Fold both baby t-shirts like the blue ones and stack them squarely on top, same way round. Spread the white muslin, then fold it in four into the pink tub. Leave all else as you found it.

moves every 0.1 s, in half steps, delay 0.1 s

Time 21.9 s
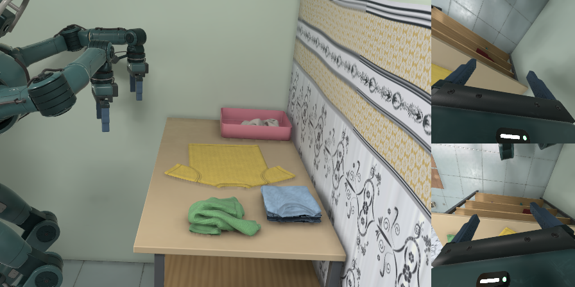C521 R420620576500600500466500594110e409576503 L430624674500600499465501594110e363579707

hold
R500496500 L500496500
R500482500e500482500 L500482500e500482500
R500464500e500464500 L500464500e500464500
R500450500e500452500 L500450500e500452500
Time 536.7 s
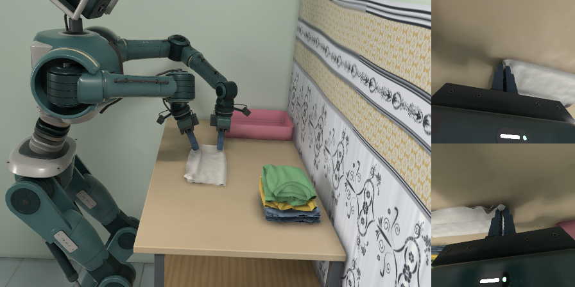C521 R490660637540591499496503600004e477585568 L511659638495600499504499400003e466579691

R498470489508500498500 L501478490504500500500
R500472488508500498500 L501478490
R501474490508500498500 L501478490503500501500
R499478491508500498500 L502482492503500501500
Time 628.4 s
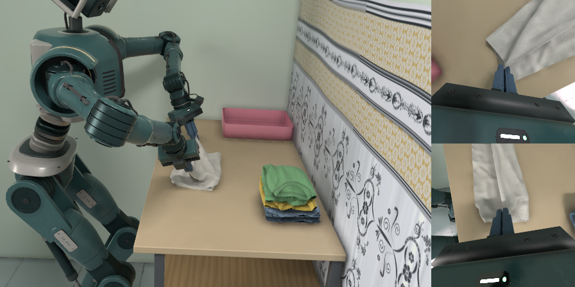C521 R486649569526574562596472493001e449579469 L489650629537593494428525435001e456578704

R491510501496500498500 L492508502500500496500
R489510502498502497500 L489510502500500496500
R488510500498502497500 L489512502500500496500
R487512498 L489512502500500496500
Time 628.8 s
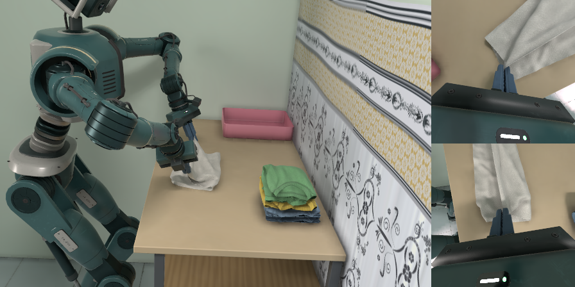C521 R484651569527575561595470494001e449581469 L487652630539592493428526435001e456580704

R487512501499500498500 L489512502500500496500
R487512501498502497500 L489512502500500496500
R486514499 L488514503500500496500
R486512499 L489514505500500496500
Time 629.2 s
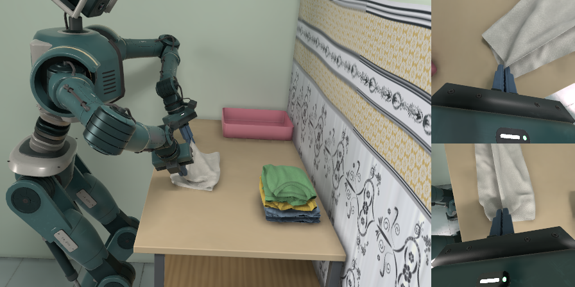C521 R481653569529575560595468493001e448584469 L485654630542590493429528435001e455582705

R488512500497500499500 L490512504502498496500
R489512502496500498500 L491512501502498496500
R491510501 L491510501500500496500
R493508500498502497500 L492508502500500496500
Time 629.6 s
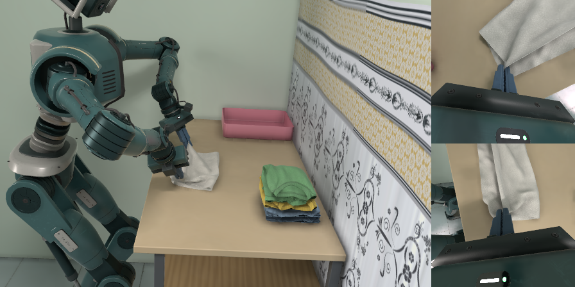C521 R478656569530575558594467494001e448587469 L483657630545589494430531435001e455585705

R495504499
hold
hold
hold
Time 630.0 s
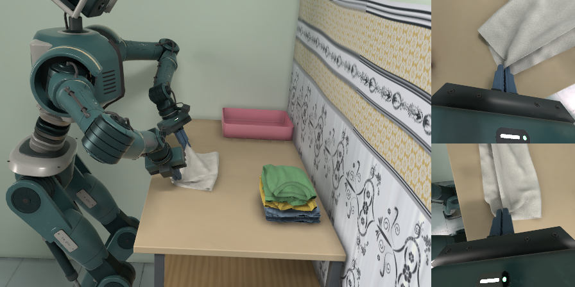C521 R477657569532575558594466493001e448588469 L482658630547588494431532435001e454586705

hold
hold
hold
hold
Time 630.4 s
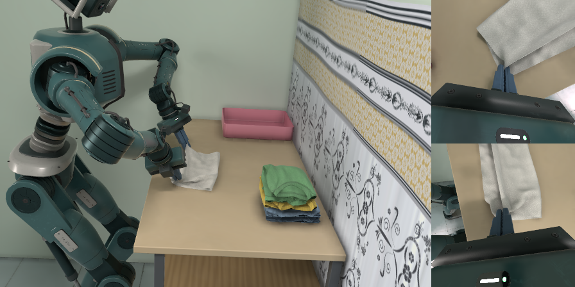C521 R477657569532575558594466493001e448588469 L482658630547588494431532435001e454586705

hold
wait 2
R495502499 L498502501
R489502497 L497504499
R488504496 L497504499
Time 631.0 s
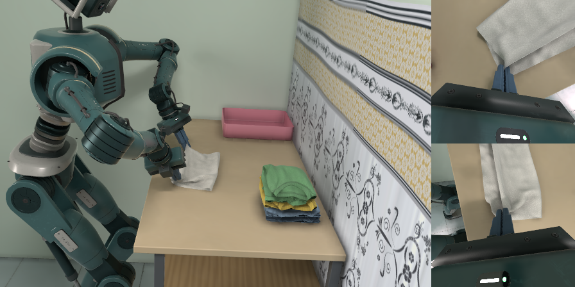C521 R477657569532575558594466493001e448588469 L482658630546588494431532435001e454586705

R491504496 L497504499
R493502497
R496500498498500501500
hold
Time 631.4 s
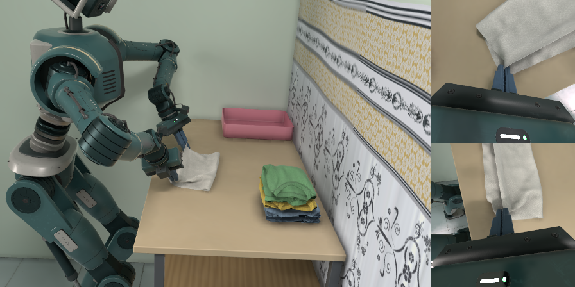C521 R475657569532575558594466493001e446589468 L481659630547588494431532435001e455586705

R499500498500500500510 L500500500500500500510
R499500498500500500507 L498500501500500500507
R497498499500500500506 L498500501500500500510
R496498500 L496498500
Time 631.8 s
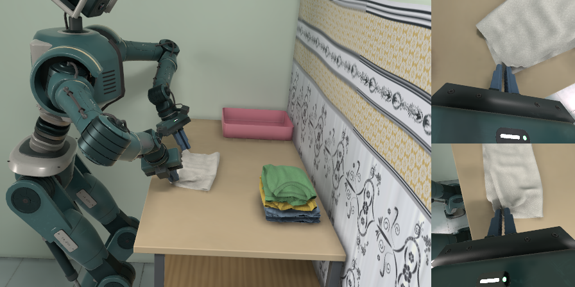C521 R475657569531576558594466493008e446589468 L481659630547588494431532435007e455586705

R495496499500500500507 L494498501500500500507
R492496498e500492496 L493496500
R493496500500500500507 L496498500500500500507e501496502
R496498500 L497498499
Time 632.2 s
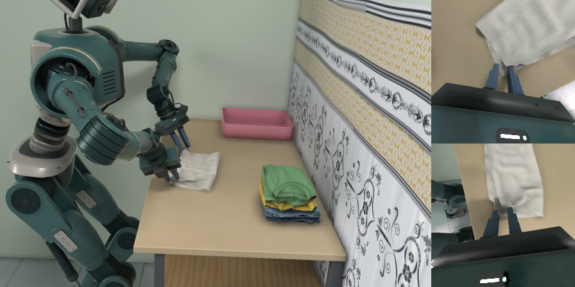C521 R473657568531576558594466493023e446588468 L480658630546588494431532435023e454587705

R497498499 L497498499
hold
hold
hold
R502488499499500503500 L501490497498498501500
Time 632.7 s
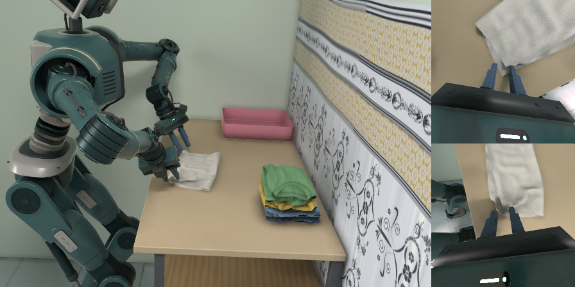C521 R473656568531576558594466493026e445588468 L480658630547588494431532435026e455586705

R504476495497502507500 L504480495499494503500
R506472494496504509500 L506474494499492505500
R506474494497504511500 L509476495499492505503
R507476496497504511500 L510476496499492505500
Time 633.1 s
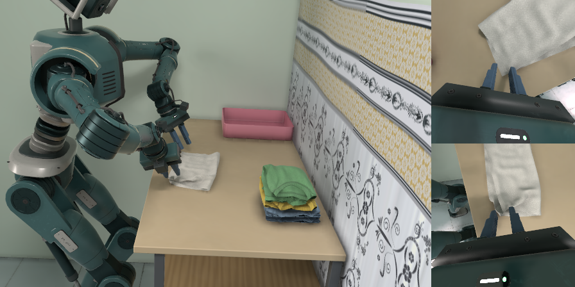C521 R473653567529578556595470492026e446584467 L480655629545589495433530433026e455584704

R507476496496502509503 L512476497500494504500
R507478496496502509500 L515474498500494504500
R505478497496504509500 L518476498499492505500
R505480497497510511500 L523474503497488507500
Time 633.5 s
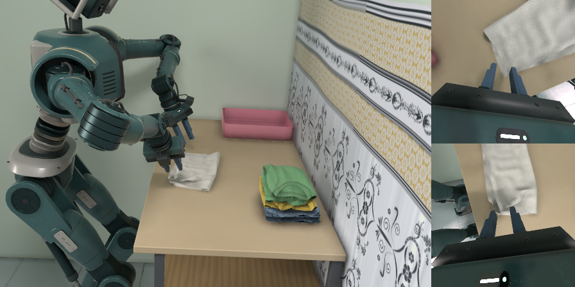C521 R475648567524581554597477491029e446580468 L483650629542591497435527429029e457581703

R504482495496514512500 L530472503496486505504
R506484494496516512500 L540470504496484505500
R509482495495516510500 L549470503496484505505
R509482495495516510500 L555470506496486505500
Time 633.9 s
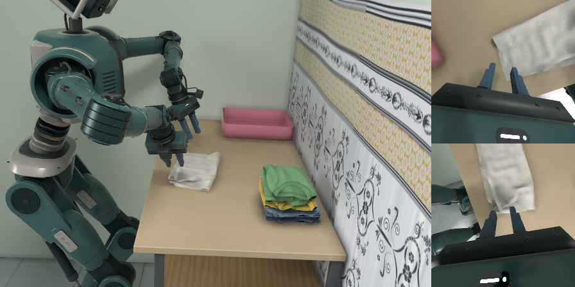C521 R476644566522584549597485483029e447577468 L489644629539592498441523422033e457577703

R507482496496518512500 L564468508496486505500
R507484496496518512500 L567470510496484505500
R506484494496516512500 L570472511496484505503
R507484496496516512500 L570476511496484505500
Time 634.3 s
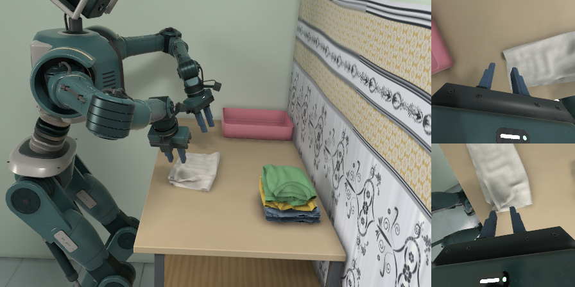C521 R478640564520588543595493470029e450574470 L504637631535594500451518415038e459574701

R505486497496516512500e513480513 L568480512496486505500
R507488496493516511500e515480512 L564484512496484505500e514492484
R507488496493516511500 L559490516496484505504e513490483
R505488497496516512500 L554494519497486502500
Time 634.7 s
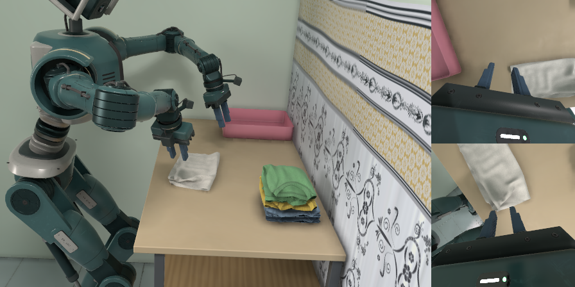C521 R479637564518591538592499461029e452572472 L516634634531595500459514410037e461573698

R503492498496518512500 L551500525496486500500
R504494500496518512500 L550500532496484500500
R503496501495516510500 L550500540494486501500
R503496498495518508500 L549500545494486501500
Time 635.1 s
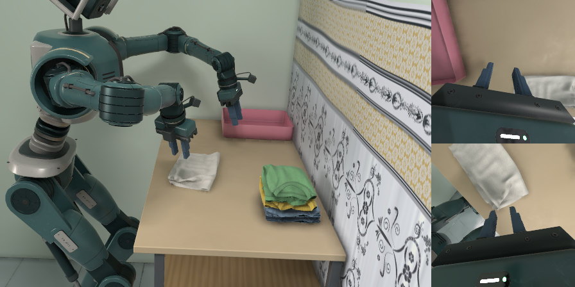C521 R480635563514593533586505450029e454570474 L527633639530596501468511406041e463573696

R503496501496520505500 L547500551496486500504
R502496503497520502500 L544500553497484502500
R502498503497520502500 L541500555497484502505
R502498503498522501500 L535498554496486500500
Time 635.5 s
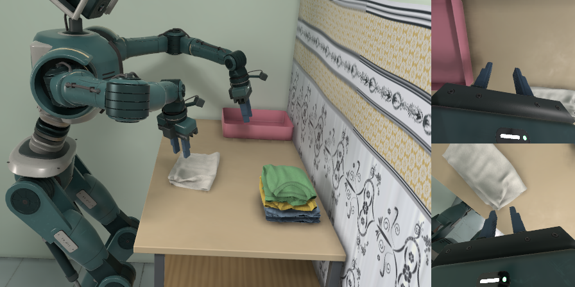C521 R480635563515595528578506438029e457568476 L537633649528596500479507403045e463575696

R503498505498522501500 L530498552496486500500
R501498506497520502500 L523500549496488500500
R502498508497520502500e518484522 L522504547497490499500
R502498508497520502500 L519506547497490499500
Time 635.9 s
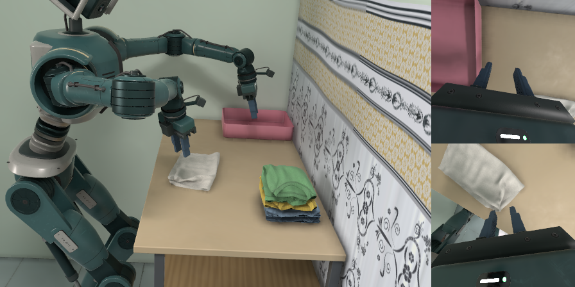C521 R481634564517596524568506427029e460567479 L543633660527596500488503401047e463576696

R501498509497520502500 L517506546497490499503e499498503
R501498509497522502500 L516508549498490501500
R502498511497522502500 L513510548498492501500
R502500511497520502500 L510514548497492499500
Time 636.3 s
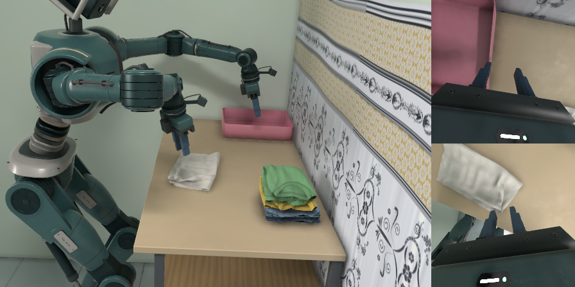C521 R481634566519596518554505416029e464564484 L547635671527596500496501400050e462577697

R500500512497518502500 L507512545499492498500
R499500505498512501500 L504508530499494498500
R499500503 L502502511
hold
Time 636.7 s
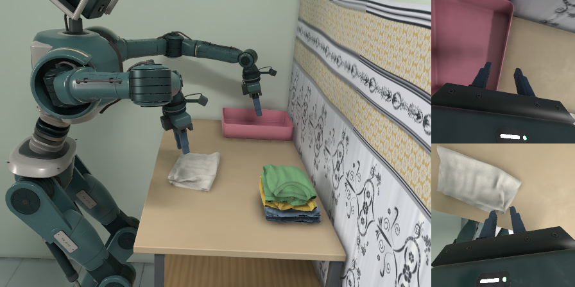C521 R481634568520597514545504411029e467563487 L548637679527596500501500400050e461578699

hold
L500512500500500500496
L501524502500498500492
L503534501
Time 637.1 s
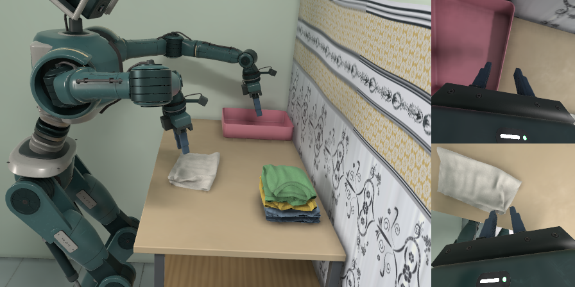C521 R481634568520597514545504411029e467563487 L548637679528596500501500400046e461579699

L504540500500500500496
L504544500500500500500
L503544501500498500496
L503542501
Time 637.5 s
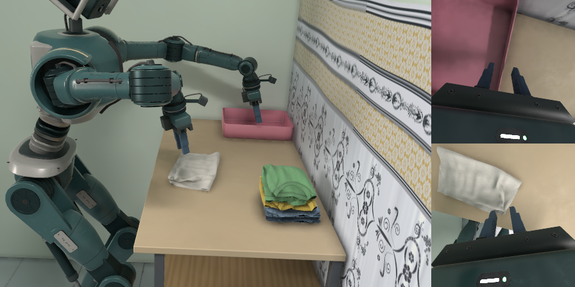C521 R481634568520597514545504411029e467563487 L549645679527596500501500400038e462582697

L503540501500500500496
L504536500500500500500
L503530501e506506491
L503516501
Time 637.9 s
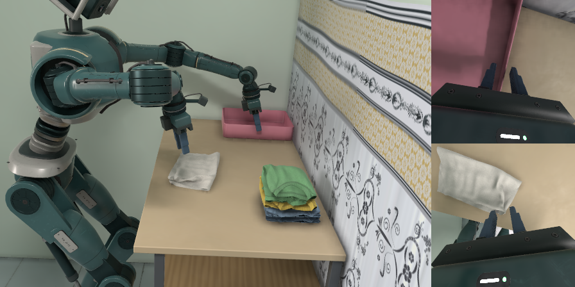C521 R481634568520597514545504411029e467563487 L549654679527596500502500400030e463587696

hold
L500500500
hold
L500500500500500500496
hold
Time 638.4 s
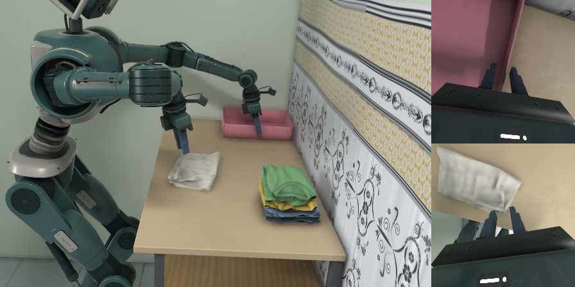C521 R481634568520597514545504411029e467563487 L550656679527596501502500400030e463586695

L500500500500500500496
hold
L500500500500500500496
hold
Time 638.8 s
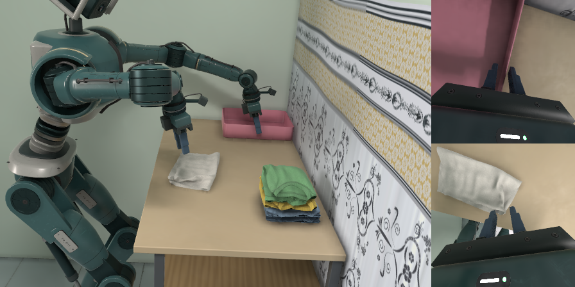C521 R481634568520597514545504411029e467563487 L550656679527596501502500400020e463586695

L500500500500500500496
hold
L500500500500500500496
hold
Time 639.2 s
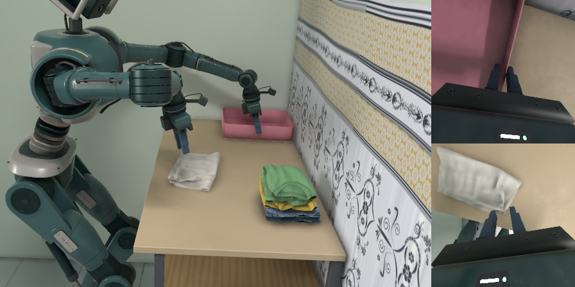C521 R481634568520597514545504411029e467563487 L550656679527596501502500400012e463586695

L500500500500500500497
hold
L500500500500500500497
hold
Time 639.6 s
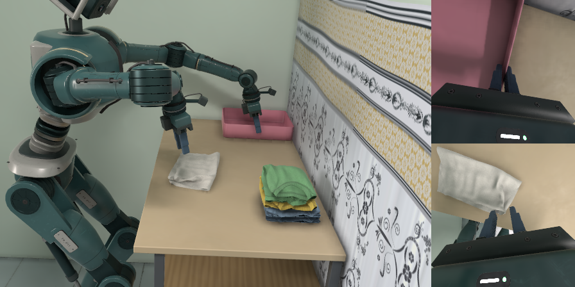C521 R481634568520597514545504411029e467563487 L550656679527596501502500400003e463586695

hold
hold
L500500500500498500497
hold
L500500500500500500500
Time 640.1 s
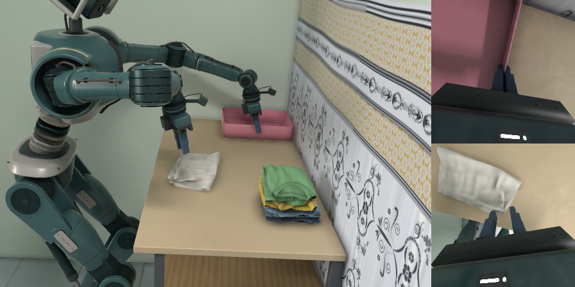C521 R481634568520597514545504411029e467563487 L550656679527596501503500400002e463586695

L500500500500500500506
hold
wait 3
L498498489
L497498476
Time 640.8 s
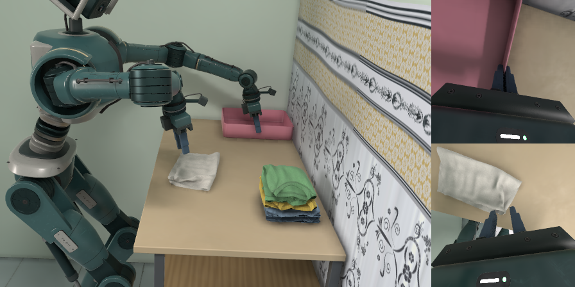C521 R481634568520597514545504411029e467563487 L550656679527596501503500400002e463586695

L497498469
L499498468
L498498471
L499498468
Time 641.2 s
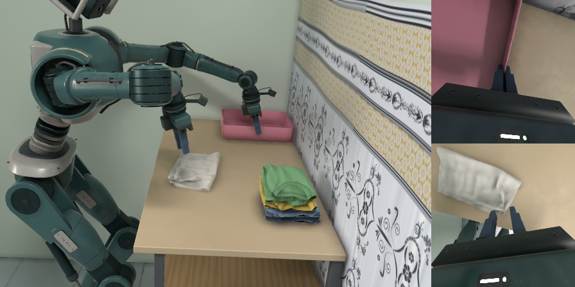C521 R481634568520597514545504411029e467563487 L549656674527596501503500400002e464586694

L499498468
L499498468
L498498466
L500498465
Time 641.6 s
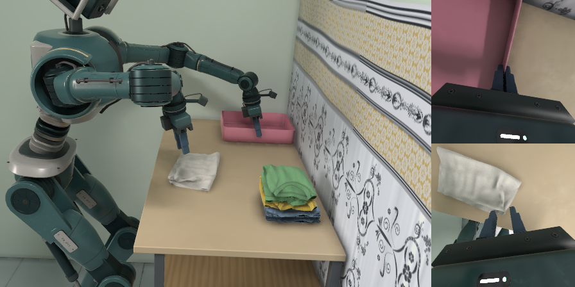C521 R481634568520597514545504411029e467563487 L549656667527596501503500400002e465586692

L501498464
L501500464
L499500463
L499500463
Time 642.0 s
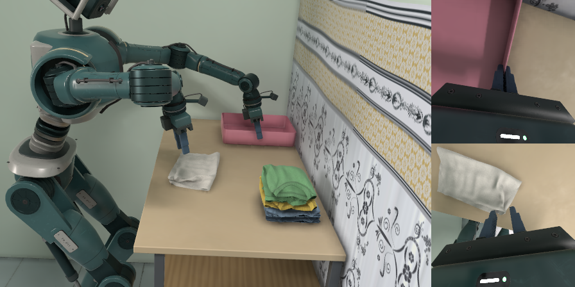C521 R481634568520597514545504411029e467563487 L549655659527596500503500400002e467586689

L500500462
L500500462e514492477
L499498461
L500498458
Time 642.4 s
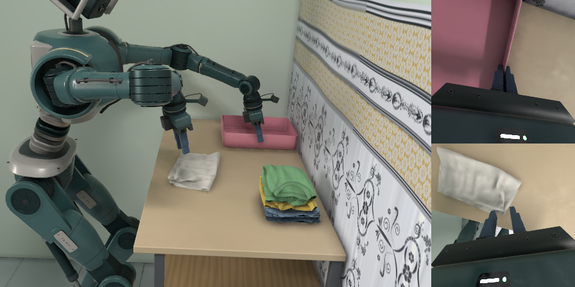C521 R481634568520597514545504411029e467563487 L549656652527596501503500400002e469586685

L499500461
L499498461
L500498458
L500498458
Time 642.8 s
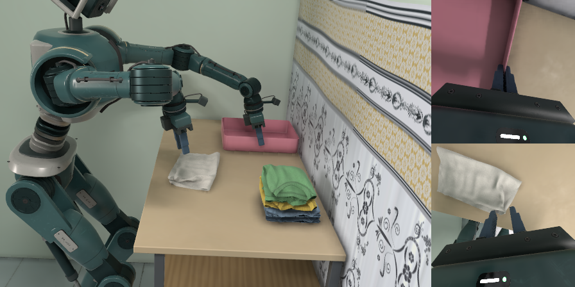C521 R481634568520597514545504411029e467563488 L549655643527596500503500400002e471586681

L500500458
L500498458
L501498455
L501498455
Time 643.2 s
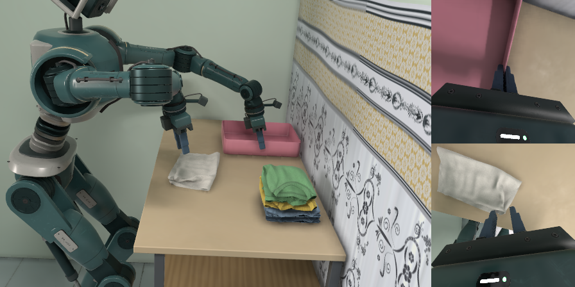C521 R481634568520597514545504411029e467563488 L549656634527596501503500400002e474586675

L501500455
L500500453
L500498453
L500498453
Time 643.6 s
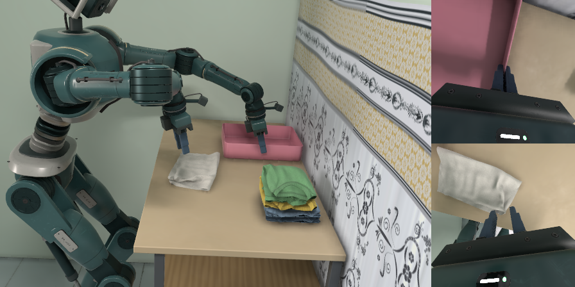C521 R481634568520597514545504411029e467563488 L549656623527596500503500400002e476587667

L501498452e510496459
L500500451e509496457
L500498451e505498459
L500498451e505502455
